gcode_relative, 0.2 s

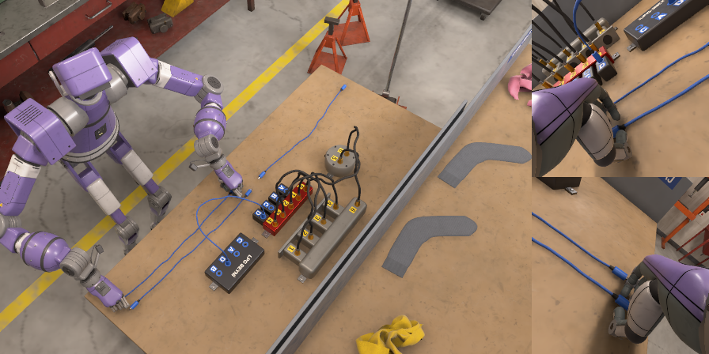R 495 -375 1, 0 0 -100, 100 1 0, 9, tips 17 29 106, 18 64 108, 6 43 75, -10 40 66. L 510 169 4, 0 0 -100, -100 -2 0, 9, tips 17 -29 107, 18 -64 108, 6 -43 74, -10 -40 66. Base. Camera 1274 -490 1639, -36 41 -84, 77 64 -3

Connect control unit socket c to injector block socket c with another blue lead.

T1 G91 G1 X1.3 Y11.1 Z-0.8 A0.0 B0.0 C0.0 S9.5
T2 G91 G1 X-0.2 Y-0.3 Z-2.6 A0.0 B0.0 C0.0 S9.7
